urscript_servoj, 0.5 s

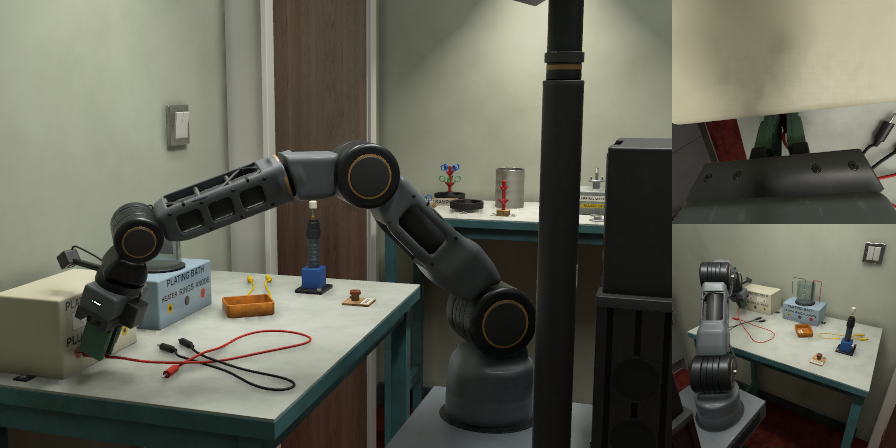R joints -35 36 73 -15 52 37, 580 314 45, 39 3 -92, 8 -100 0, 11. Torso joints 345. Base. Camera -194 1319 416, 36 -92 -16, -93 -36 -1
servoj([-0.6056, 0.6254, 1.2724, -0.2568, 0.9059, 0.6518])
rq_move(226)
set_torso([0.345])
set_base([0.000, 0.000, 0.0000])

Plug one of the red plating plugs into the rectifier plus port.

servoj([-0.5941, 0.6692, 1.2023, -0.2661, 0.9128, 0.6436])
rq_move(254)
set_base([0.000, 0.000, 0.0005])
